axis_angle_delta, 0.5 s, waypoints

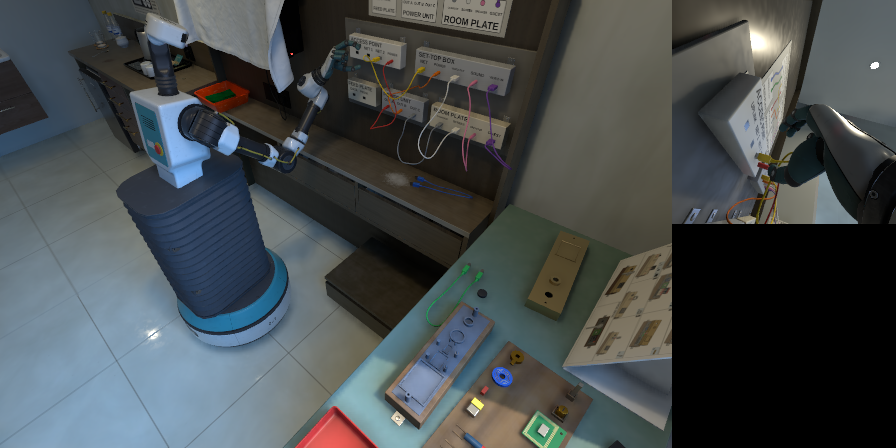R 608 -375 1175, 45 -89 0, -2 -1 100, 55, tips 15 13 124, 24 84 125, 6 82 125, -10 40 66, -21 39 59. Base. Camera -471 -1239 1643, 52 51 -68, 65 -76 -7

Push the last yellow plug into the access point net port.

position: 0.6 -2.3 -0.4; rotation: -0.13 0.20 -0.97 4.1; gripper: 2.9; thumb: 0.1 1.4 -0.1; index: -0.1 -1.6 0.0; middle: 0.0 -1.4 -0.1; ring: 0.0 0.0 -0.1; little: 0.0 0.0 0.0
base: 0.0 0.0 0.0
